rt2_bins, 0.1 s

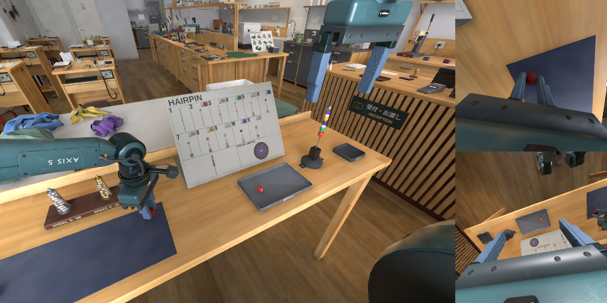R 348 -332 371, 0 0 -100, 0 100 0, 110. L 502 52 33, 1 0 -100, -90 43 -1, 23. Base. Camera 111 -32 477, 76 -29 -59, -36 -93 0

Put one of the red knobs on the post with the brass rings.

0 128 128 128 128 128 128 0 133 134 137 128 128 139 225 128 128 128
